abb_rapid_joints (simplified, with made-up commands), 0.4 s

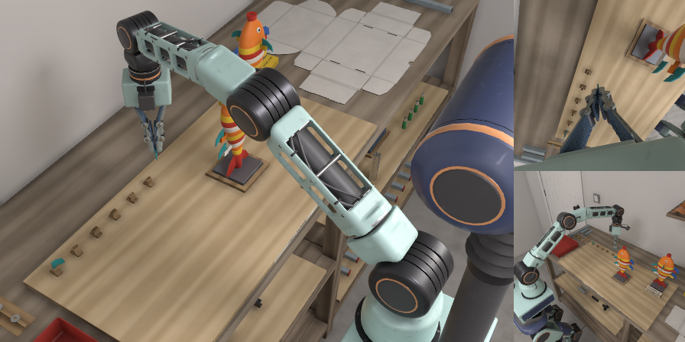R joints 3 51 -18 51 15 81 35, 662 -119 173, -1 2 -100, -80 -60 -1, 2. Torso joints 354. Base. Camera -89 658 1121, 38 -61 -70, -85 -53 0
MoveAbsJ [3.3,50.6,-17.7,51.3,14.8,80.5,35.4], v10, fine, tool0;
g_MoveTo 2.0;
Set_torso [353.8];
Set_base [0.0,0.0,0.0];

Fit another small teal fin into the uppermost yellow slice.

MoveAbsJ [8.8,47.7,-15.3,51.1,11.3,83.0,14.7], v200, fine, tool0;
g_MoveTo 0.0;
Set_base [-0.1,-0.2,0.0];
